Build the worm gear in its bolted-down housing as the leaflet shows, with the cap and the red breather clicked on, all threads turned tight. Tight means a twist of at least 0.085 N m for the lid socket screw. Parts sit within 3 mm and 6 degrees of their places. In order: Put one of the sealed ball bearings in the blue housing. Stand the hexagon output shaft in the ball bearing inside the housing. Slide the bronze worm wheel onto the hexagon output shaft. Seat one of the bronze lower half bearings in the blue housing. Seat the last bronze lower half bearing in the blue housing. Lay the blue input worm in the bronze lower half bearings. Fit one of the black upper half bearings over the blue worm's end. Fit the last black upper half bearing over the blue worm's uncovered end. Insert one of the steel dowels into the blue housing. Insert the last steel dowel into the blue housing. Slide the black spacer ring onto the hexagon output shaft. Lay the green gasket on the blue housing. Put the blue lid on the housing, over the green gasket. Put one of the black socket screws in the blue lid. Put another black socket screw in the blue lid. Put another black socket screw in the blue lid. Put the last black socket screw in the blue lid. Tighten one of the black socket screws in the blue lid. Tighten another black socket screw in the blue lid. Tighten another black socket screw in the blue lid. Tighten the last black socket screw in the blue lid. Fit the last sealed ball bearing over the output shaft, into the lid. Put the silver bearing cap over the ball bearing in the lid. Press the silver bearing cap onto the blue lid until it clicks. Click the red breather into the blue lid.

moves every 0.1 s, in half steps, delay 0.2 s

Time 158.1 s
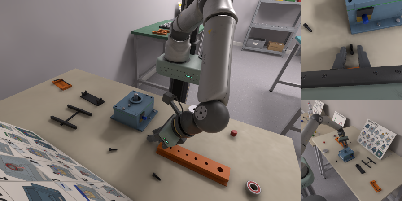C536 R503604342445574538556500583024e547506392

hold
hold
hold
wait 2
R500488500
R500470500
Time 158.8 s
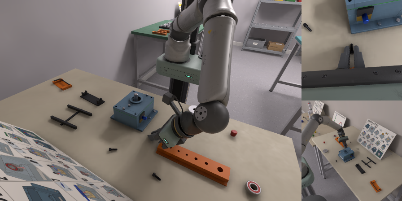C536 R503604342445574538556500583008e547507392

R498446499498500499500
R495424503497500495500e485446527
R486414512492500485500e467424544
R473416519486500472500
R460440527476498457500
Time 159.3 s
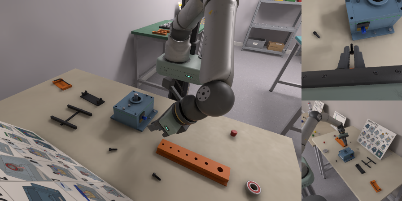C536 R501587343449578535556500583009e544494399

R450466532468496443500
R444484536465496438500
R445496535465498438500
R445500535463498438500
R445498535463496438500
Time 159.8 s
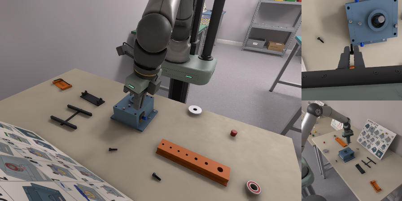C536 R489578351488599511552496585008e525476416

R445494535461496439500
R445496533462496441500
R450500532465496447500
R458510526469498454500
R474520517482500471500
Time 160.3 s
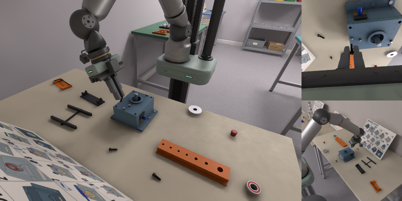C536 R473577361547585476547499588008e488477437

R490526505494500487500
R500524500
R498516499
hold
R502502501
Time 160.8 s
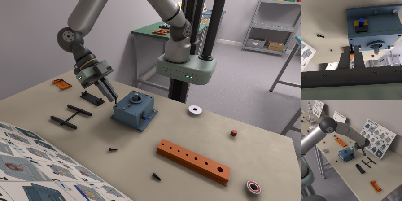C536 R469582363558575469547500588008e479483439

hold
hold
hold
R500506500
R500510500501500503500e493504502
R500510500e494504500
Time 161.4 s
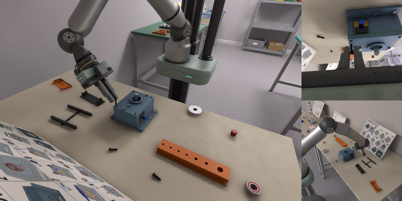C536 R470583363558576469547500588008e479483439

R500508500
R501508498
R500510500
R500510500
R500508500
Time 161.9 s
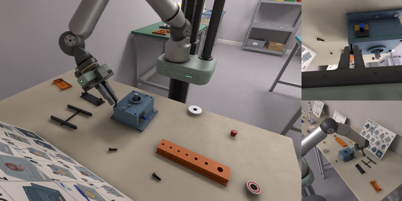C536 R470585363557576470547500588008e478484439

hold
hold
hold
R500500500500500500510
R500500500500500500509
hold
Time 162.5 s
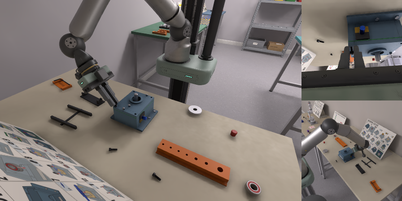C536 R470587363557576470547500588008e477485439

hold
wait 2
R500488500
R501472498500498500500
R501456484501492503500
R502454463502484507500
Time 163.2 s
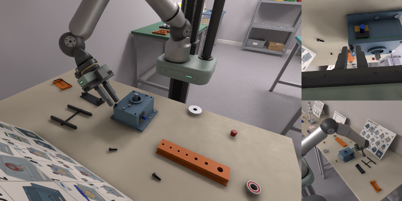C536 R470585363557576470547500588017e478485439

R503486432501468511500
R504522409502454513503
R505538401504452514500
R506536405503454511500
R503536419502460507500
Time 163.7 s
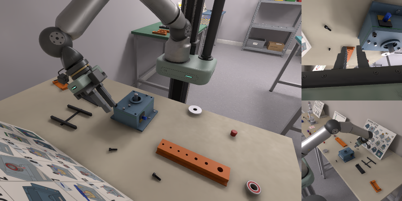C536 R470582344555583490516501599020e481498421

R502540435501468504500
R504538455501478503503
R503536478501488503500
R500530494
R498518499
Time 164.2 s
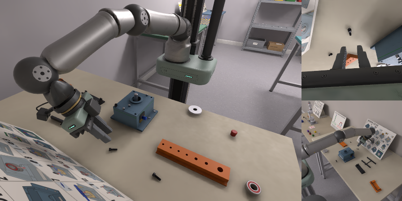C536 R471591329553585506489500599023e484525403

R499512497
R500506500
hold
hold
hold
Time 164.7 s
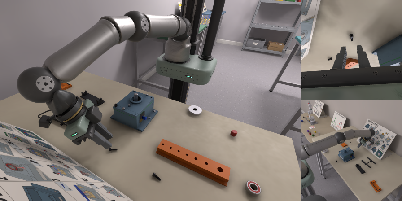C536 R471595328552585506488500599023e485530402

R502510501
R502520501
R502530501
R502536501
R500530500
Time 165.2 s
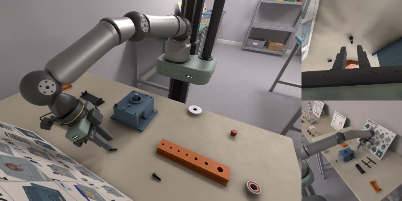C536 R472599328552585506488500599023e485531402

R500520500
R500510500
hold
hold
R500498500500500500477
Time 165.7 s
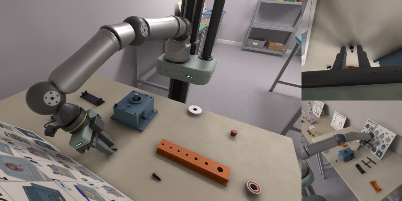C536 R472604329552585506488500599023e485534401

hold
R500500500
hold
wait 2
R500488500
R501472503501502503500
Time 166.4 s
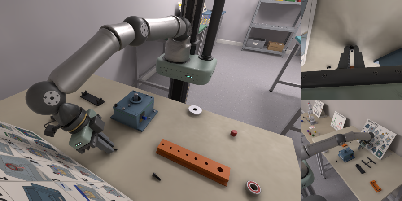C536 R472604329552585506488500599008e485534402

R507456511507506517500
R515450519514510534500
R524456529520514549500
R526468538524518561500
R526470542523520566500
